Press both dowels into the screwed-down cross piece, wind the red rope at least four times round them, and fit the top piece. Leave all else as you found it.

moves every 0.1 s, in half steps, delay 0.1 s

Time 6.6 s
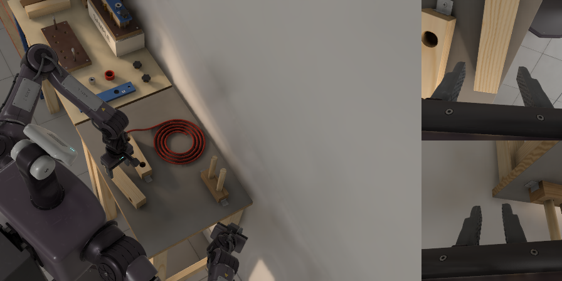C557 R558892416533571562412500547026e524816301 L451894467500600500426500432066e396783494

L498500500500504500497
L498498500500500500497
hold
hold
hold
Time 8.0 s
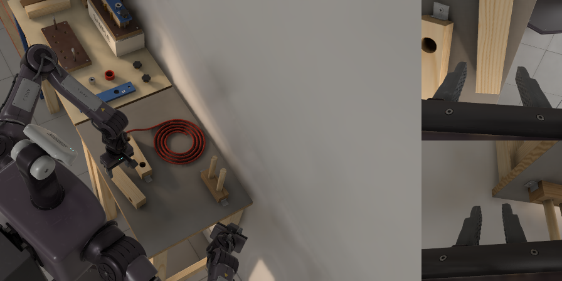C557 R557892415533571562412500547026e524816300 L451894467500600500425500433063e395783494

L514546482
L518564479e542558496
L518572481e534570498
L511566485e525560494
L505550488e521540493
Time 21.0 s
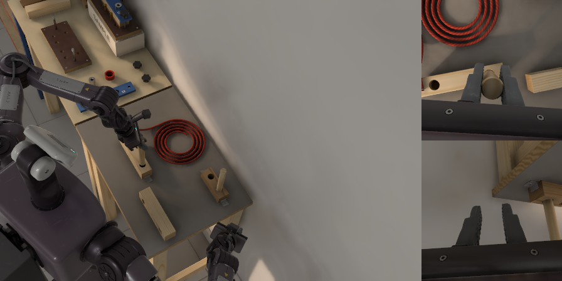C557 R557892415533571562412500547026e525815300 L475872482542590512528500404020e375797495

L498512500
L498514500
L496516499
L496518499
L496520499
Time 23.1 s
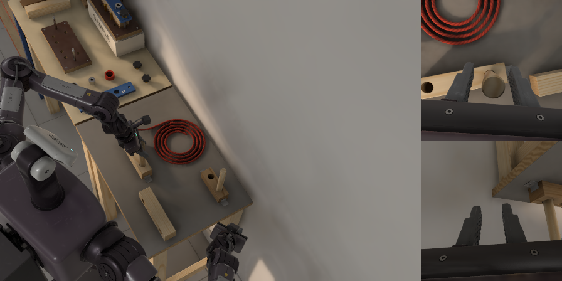C557 R557892415533571562412500547026e525815300 L475879482543590513528500404046e375800495

hold
L500494500
L503470503
L512444505500502500500
L533432500500504500500
L555436491500508500500e560464502
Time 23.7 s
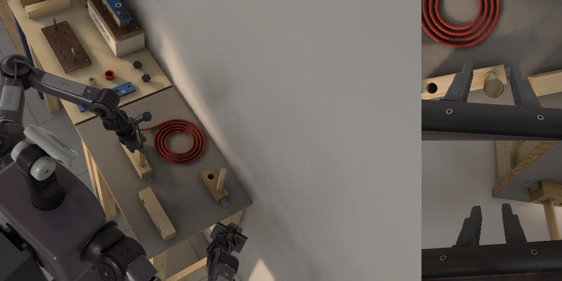C557 R557892415533571562412500547026e525815300 L477871483543590512527500404046e378796496

L577464479500512500500
L591494468500516500500
L598508462500518500500
L598508464500518500500
L594508463500518500500
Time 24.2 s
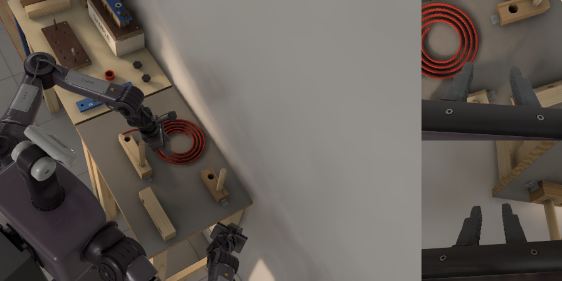C557 R558892415533571562412500547026e525815300 L502866476543590506514500401046e404794493

L592508464500518500500
L594510465500518498500
L596510465500516498500
L594510465502516500500
L592512464501518498500
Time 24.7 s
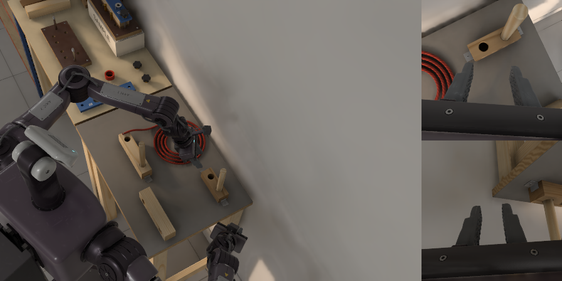C557 R557892415533571562412500547026e525815300 L529869466543590498497499400046e429795480

L585526467500516498500
L572542475500512500500
L542550486500508498500
L509550496
L495532503
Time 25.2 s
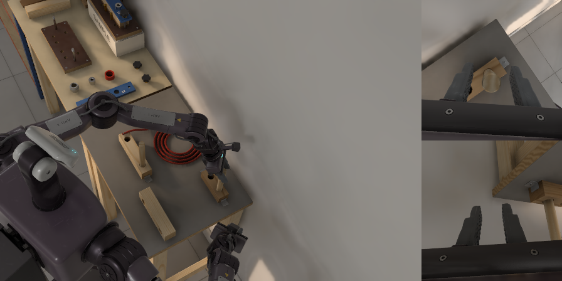C557 R558892415533571562412500547026e525815300 L548880459543590493485499401046e444802465

hold
hold
L495498497502500500460
L496498499502500500460
L496498501500500500460
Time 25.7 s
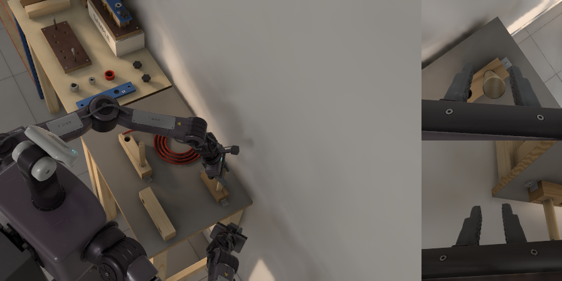C557 R557892415533571562412500547026e525815300 L548882459543590493485500401046e444802465

hold
hold
L494498499500500500466
hold
L496498499
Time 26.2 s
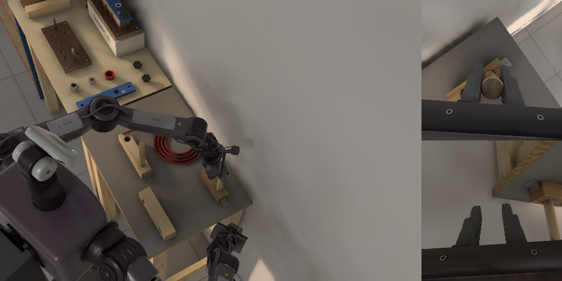C557 R557892415533571562412500547026e525815300 L548882459543590493485500401020e444802465

hold
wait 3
L496468499
L496436499
L490412502
R494496501 L481406507
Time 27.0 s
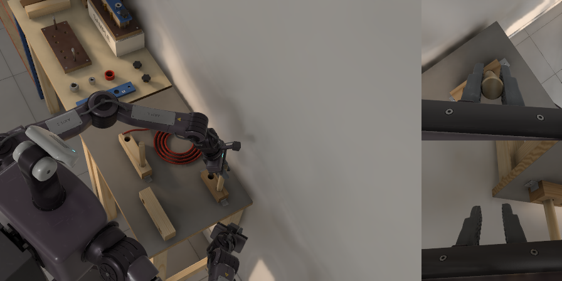C557 R557892415533571562412500547026e525815300 L548870460543590493485500401020e443796467

R487496524498502500500 L454430521
R477494551496502501500 L423462541
R465492576495500503500 L408486553
R460492590493500504500 L402500554
R459492596493500504500 L403506552
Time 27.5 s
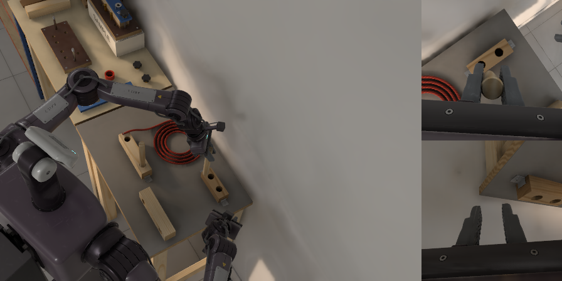C557 R551891431532574559412500548026e523837312 L528861470544590493485500401020e424791484

R459490596493500504500 L405504549e416496545
R461490594493500504500 L404502548
R460490592493500504500 L402502548
R456490593493500504500 L403504550
R457490595493500504500 L403504552
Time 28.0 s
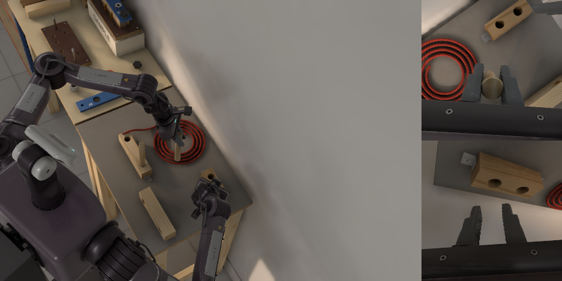C557 R540889458529579553412500548026e521853344 L502862485544590493485500401020e398791494

R459492594493500504500 L405504551
R459492594493500504500 L405504551
R458498592493500504500e483484609 L405508549
R459508588493500504500e486476596 L407512549
R463532577 L409516549
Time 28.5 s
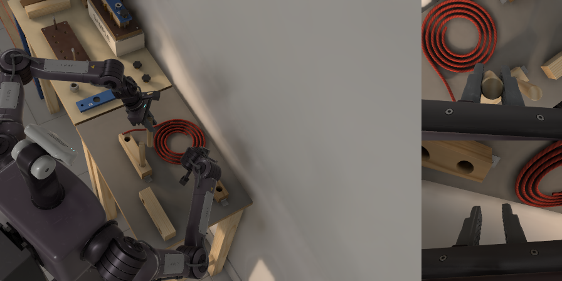C557 R528889485526584547412501548026e515852375 L476864499544590493485500401020e372793495

R467554561499500502500 L414518545
R475558543 L430514535
R484548527 L448510525
R496528509 L472504513
R502508500502500500500 L492500502
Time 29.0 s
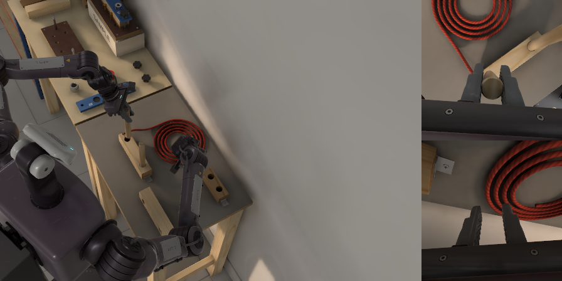C557 R522902497525585546412501548026e512849384 L458868509544590493485499401020e358795491

hold
hold
hold
R497498497
L501498496
